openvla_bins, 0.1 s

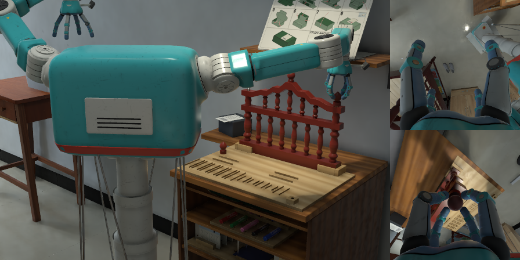R 509 -124 1869, 0 96 27, -78 17 -60, 35, tips 0 -24 123, 24 0 123, 0 24 123, -24 0 123. L -462 -362 1986, 1 96 30, 99 2 -11, 126, tips 0 73 123, 73 0 123, 0 -73 123, -73 0 123. Base. Camera 746, -1 -95 -30

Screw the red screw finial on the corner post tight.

128 128 128 128 128 128 68 128 129 128 126 128 129 128 126 129 130 128 128 128 128 128 128 128 128 255 128 128 128 128 128 128 128 128 128 128 128 128 128 128 128
